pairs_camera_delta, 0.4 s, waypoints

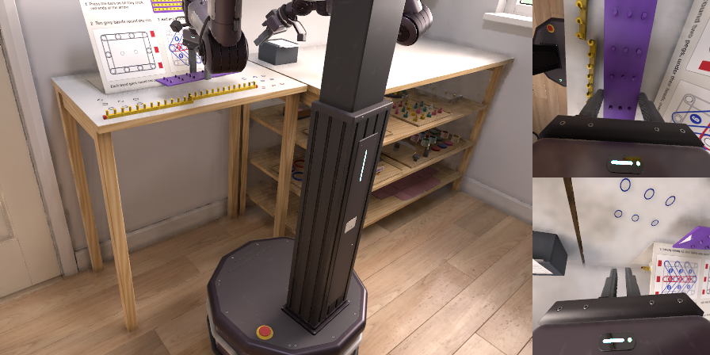R -23 -474 1389, -66 38 65, -51 41 -76, 14. L -204 -324 1233, -7 86 50, -71 -40 58, 63. Base. Camera 1216, 7 -86 -51

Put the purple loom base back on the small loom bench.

R: position x=+0 y=+0 z=+0 rotation rx=-0.1 ry=+0.0 rz=+0.0 | L: position x=-1 y=+22 z=+13 grip=-10 | base forward=+0 left=+0 turn_left=+0.0
